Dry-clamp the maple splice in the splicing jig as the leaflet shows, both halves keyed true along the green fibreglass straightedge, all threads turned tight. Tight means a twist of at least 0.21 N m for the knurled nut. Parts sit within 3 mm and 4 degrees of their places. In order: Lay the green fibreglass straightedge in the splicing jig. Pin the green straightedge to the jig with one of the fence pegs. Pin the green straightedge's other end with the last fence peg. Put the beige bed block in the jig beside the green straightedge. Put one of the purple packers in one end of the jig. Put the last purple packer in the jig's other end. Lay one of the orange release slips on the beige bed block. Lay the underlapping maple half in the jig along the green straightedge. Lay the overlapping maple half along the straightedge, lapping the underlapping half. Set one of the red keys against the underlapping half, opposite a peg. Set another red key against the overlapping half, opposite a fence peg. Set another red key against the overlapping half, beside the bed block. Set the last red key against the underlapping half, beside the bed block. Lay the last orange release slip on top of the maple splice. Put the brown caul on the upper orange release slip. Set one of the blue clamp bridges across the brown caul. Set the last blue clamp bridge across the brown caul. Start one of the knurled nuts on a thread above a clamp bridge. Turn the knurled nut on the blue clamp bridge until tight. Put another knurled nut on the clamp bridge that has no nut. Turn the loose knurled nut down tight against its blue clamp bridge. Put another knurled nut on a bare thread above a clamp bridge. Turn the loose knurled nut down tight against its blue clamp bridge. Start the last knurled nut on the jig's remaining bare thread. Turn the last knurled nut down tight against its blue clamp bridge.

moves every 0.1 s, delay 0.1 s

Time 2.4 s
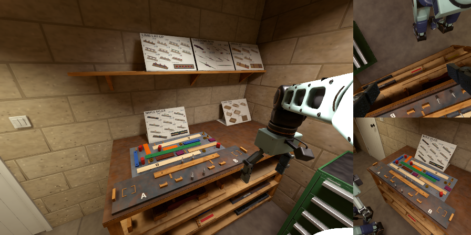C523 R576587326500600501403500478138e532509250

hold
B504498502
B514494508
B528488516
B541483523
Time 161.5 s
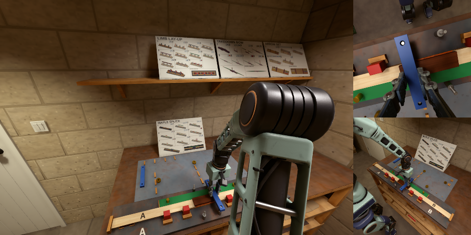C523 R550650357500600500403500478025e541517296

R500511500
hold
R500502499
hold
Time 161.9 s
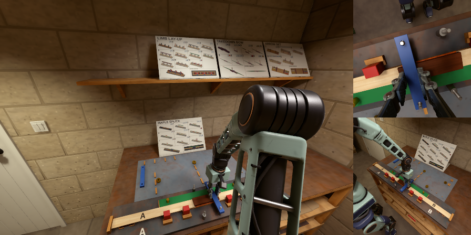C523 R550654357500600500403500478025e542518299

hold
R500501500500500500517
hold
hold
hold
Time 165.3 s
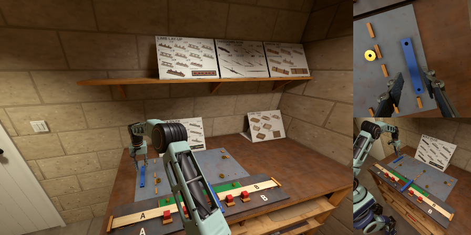C523 R443649397500600500402500478042e494551331

hold
hold
R499510501
R499520501
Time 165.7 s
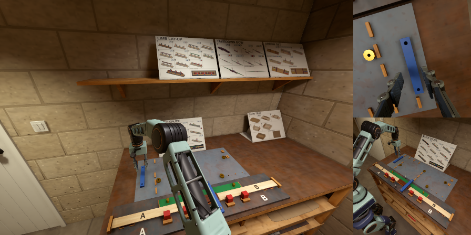C523 R443649397500600500402500478042e494550331

R499527501500500501500
R500528500
R501523500
R500516500
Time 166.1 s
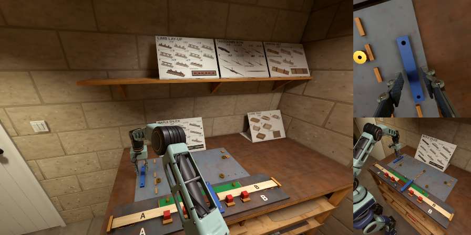C523 R442659397499600500402499478042e493555333

R500508500
hold
hold
hold
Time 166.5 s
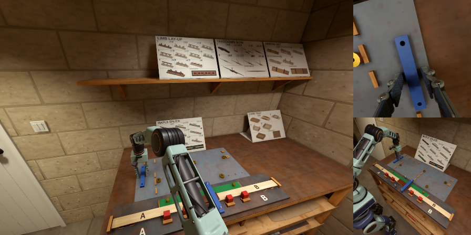C523 R442663397499600500402499478042e492557334

R500500500500500500472
hold
hold
hold
hold
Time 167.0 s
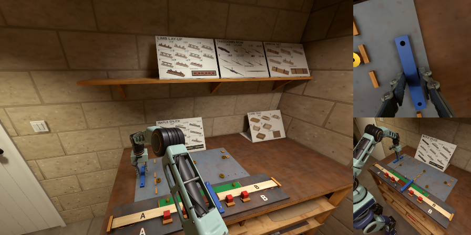C523 R442663397499600500402499478026e492557334

hold
hold
hold
R501494499
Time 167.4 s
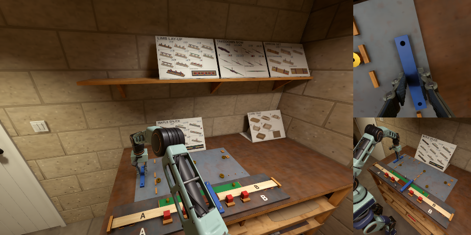C523 R442663397499600500402499478025e492557334

R503483498
R510476495
R522476489e520474491
R533482483
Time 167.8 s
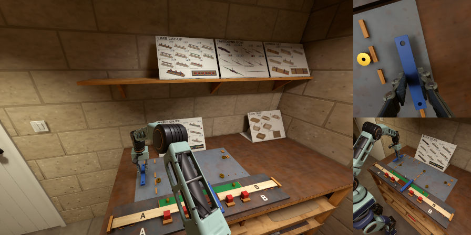C523 R446656395499600501403499478025e494552332

R541487479
R545491477
R546492476
R546493476
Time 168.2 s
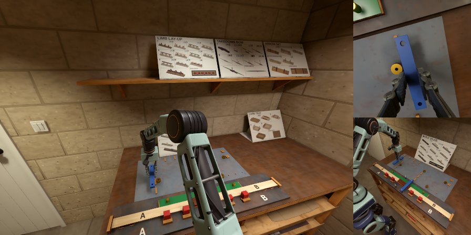C523 R464651386499600501403499478025e506537325

R545492476498500499500
R546492476
R545492477
R546493477
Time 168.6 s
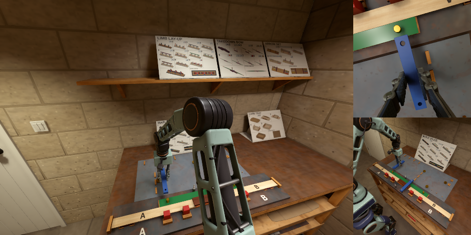C523 R484648375499600500403499478025e517527315

R545493477
R545493477
R545492476
R545492477
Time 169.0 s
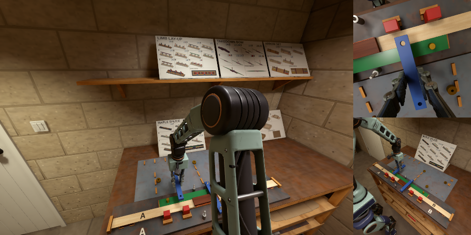C523 R504645365499600500403499478025e525519303

R546492477
R542493478
R536495481
R527500486
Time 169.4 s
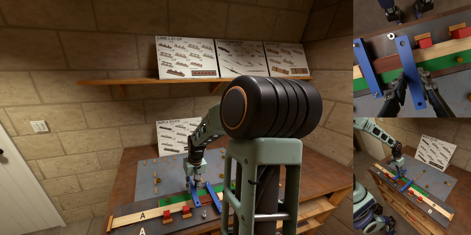C523 R522642355499600500403499478025e530514291

R517508492
R508509496
R503505499
hold
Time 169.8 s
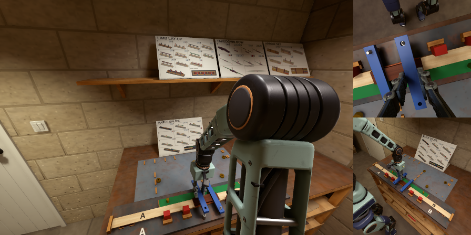C523 R529645352500600500403500478025e532513289

hold
R499503500
R499507499500499499500
R499508499
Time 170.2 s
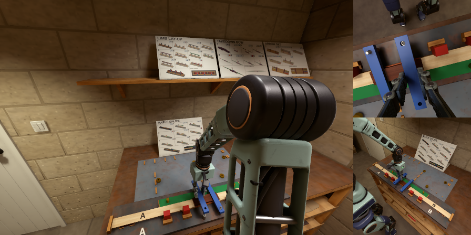C523 R529646352500600500403500478025e532513290

R500506500500500500500
R500503500
R500501500
hold
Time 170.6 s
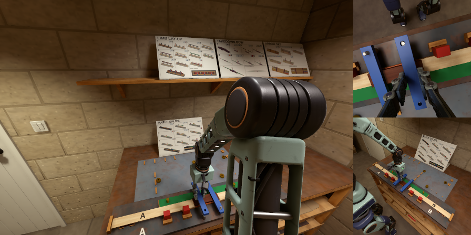C523 R529648352500600500403500477025e532514292

hold
R500505500
R500510500
R500512500
R500511500
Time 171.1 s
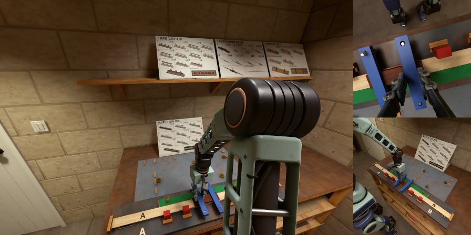C523 R529651352500600499403500477025e533515294

hold
R500502500
hold
hold
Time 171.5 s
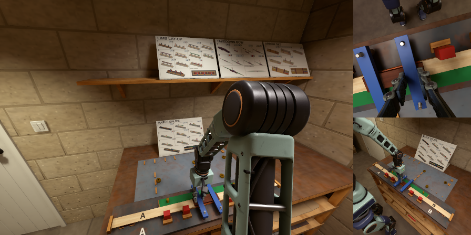C523 R529654352500600500403500477025e533516297

R500500500500500500521
hold
hold
hold
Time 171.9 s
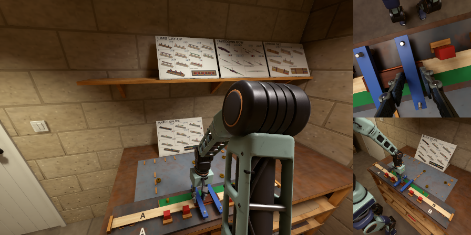C523 R529654352500600500403500477044e533516297

R500498500
R501489501
R504478504500498500500
R513474512500493500500
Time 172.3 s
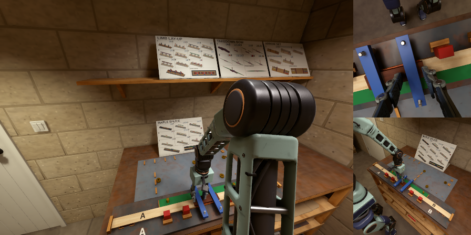C523 R529651352500600500403500477046e533515295

R523478522499489500500
R532487531499485500500
R537497535500483500500e523511522
R539501536500482500500
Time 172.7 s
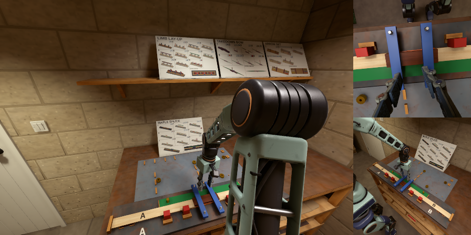C523 R540643362500600499409500459046e536515295

R540501537500481500500
R538500536501481500500
R538500537501481500500
R538500536501482500500
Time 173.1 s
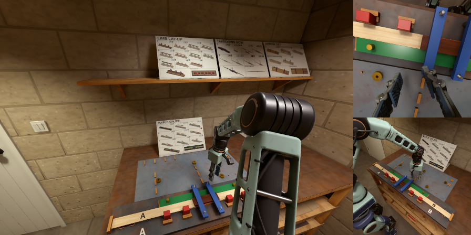C523 R558643378500600499424499435046e547523305

R538502535501482500500
R533506531501484499500
R526511526501487499500
R516516516501492500500
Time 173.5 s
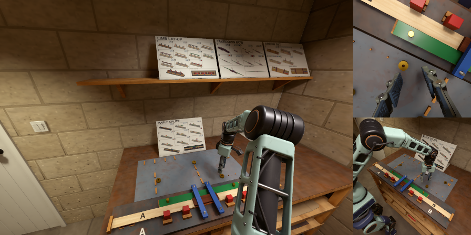C523 R573645393500600499443499418046e557533315

R507519507501497500500
R501512502
R499504501
hold
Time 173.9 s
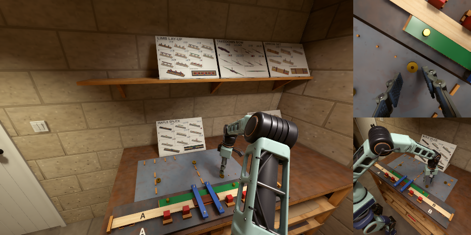C523 R576651396500600500447499415046e561540320

hold
R500508499
R501516498
R501522498501500500500
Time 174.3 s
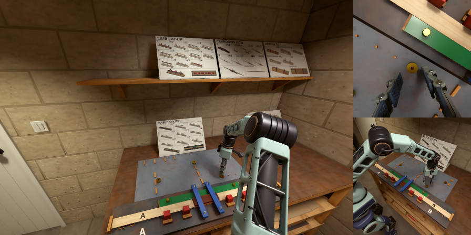C523 R576653395500600500447500415046e561540320

R501522499
R500518499
R499514499
R500508500
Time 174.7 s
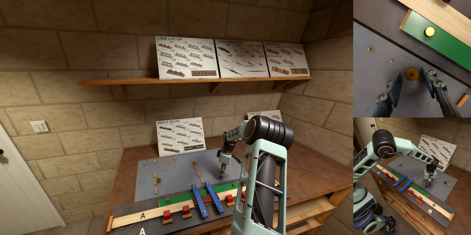C523 R577662395500600501447500415046e563543322

hold
hold
hold
R500499500500500500472
hold
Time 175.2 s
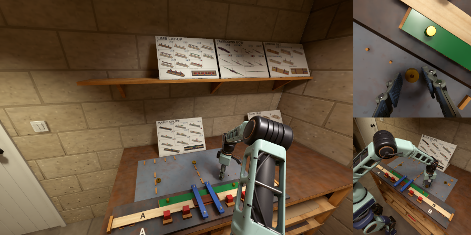C523 R577663395500600501447501415046e563544323

R500500500
hold
hold
hold
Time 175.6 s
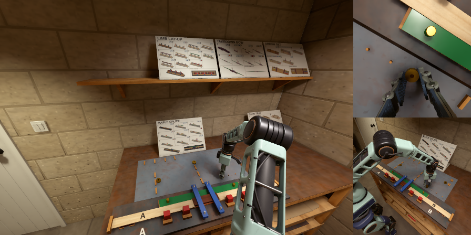C523 R577663395500600501447501415029e563544323

R500495499
R499485498500499500500
R496477491500494500500
R491475479500487500500
